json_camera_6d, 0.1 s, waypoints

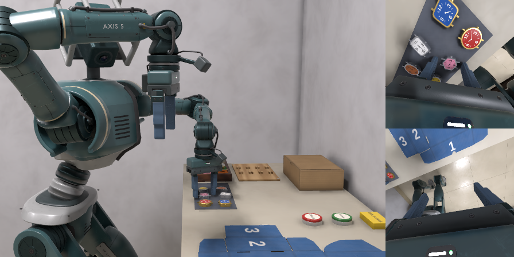R -58 -1 833, 1 99 16, -12 16 -98, 110. L 39 215 1323, 0 99 16, -91 7 -41, 56. Base. Camera 1246, -1 -99 -16
{"right": {"position": [-0.058, -0.001, 0.833], "rotation": [0.993, 0.013, -0.118, -0.119, 0.159, -0.980], "gripper": 0.110}, "left": {"position": [0.039, 0.215, 1.323], "rotation": [0.419, 0.143, -0.897, -0.908, 0.068, -0.413], "gripper": 0.056}, "base": [0.000, 0.000, 0.000]}

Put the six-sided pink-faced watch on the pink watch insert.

{"right": {"position": [-0.058, -0.001, 0.834], "rotation": [0.993, 0.013, -0.118, -0.119, 0.159, -0.980], "gripper": 0.110}, "left": {"position": [0.039, 0.214, 1.323], "rotation": [0.411, 0.144, -0.900, -0.912, 0.067, -0.405], "gripper": 0.042}, "base": [0.000, 0.000, 0.000]}
